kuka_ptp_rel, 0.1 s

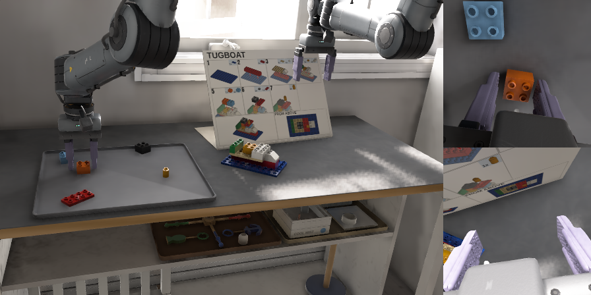R joints 9 0 0 91 0 -101 0, 486 -246 210, 0 0 -100, 0 -100 0, 94. L joints -2 11 23 69 -30 -69 4, 360 432 26, -1 0 -100, -3 -100 0, 44. Torso joints 680. Base. Camera -666 417 486, 88 -30 -38, -30 -95 6

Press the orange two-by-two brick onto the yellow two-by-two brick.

; hold
